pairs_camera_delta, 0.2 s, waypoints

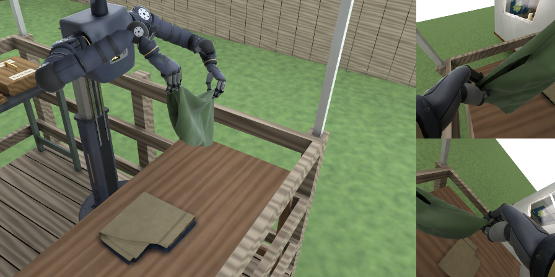R -133 -180 1364, -2 81 58, 96 19 -23, 0, tips 19 53 119, 23 64 127, 4 48 122, -12 49 122, -27 51 109. L 12 -196 1720, -29 94 20, -83 -35 44, 0, tips 17 -44 122, 22 -59 125, 5 -57 124, -13 -53 122, -28 -54 109. Base. Camera 1224, 2 -81 -59

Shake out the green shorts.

R: position x=+0 y=+16 z=+12 rotation rx=+0.0 ry=+0.2 rz=+0.0 thumb thumb_x=+2 thumb_y=+26 thumb_z=-18 index index_x=-4 index_y=-32 index_z=-14 middle middle_x=+1 middle_y=-4 middle_z=-3 ring ring_x=+0 ring_y=+1 ring_z=+0 little little_x=+0 little_y=+1 little_z=+0 | L: position x=+10 y=-14 z=+2 rotation rx=+4.5 ry=+1.8 rz=-2.7 thumb thumb_x=+4 thumb_y=-34 thumb_z=-21 index index_x=-3 index_y=+24 index_z=-11 middle middle_x=+0 middle_y=+11 middle_z=-5 ring ring_x=+0 ring_y=+0 ring_z=+0 little little_x=+0 little_y=+0 little_z=+0
